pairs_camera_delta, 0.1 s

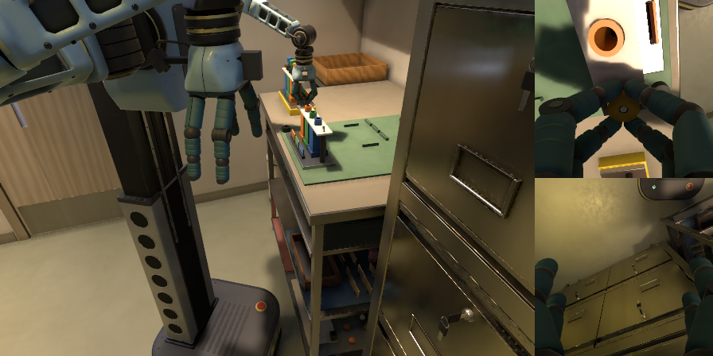R -52 -42 444, 6 85 52, 29 -51 81, 112, tips 19 -66 131, 19 66 131, -19 66 131, -19 -66 131. L 134 -281 1206, 6 85 52, -100 2 8, 1, tips 19 8 130, 19 -9 130, -19 -9 130, -19 8 130. Base. Camera 1402, -6 -85 -52

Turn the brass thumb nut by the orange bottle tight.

R: position x=+0 y=+0 z=+0 | L: position x=+1 y=+0 z=+0 rotation rx=+0.6 ry=+11.2 rz=+6.9 grip=-1 thumb thumb_x=-1 thumb_y=-7 thumb_z=-3 index index_x=+0 index_y=+12 index_z=-5 middle middle_x=+0 middle_y=+10 middle_z=-5 ring ring_x=+0 ring_y=-12 ring_z=-6 | base forward=+0 left=+0 turn_left=+0.0
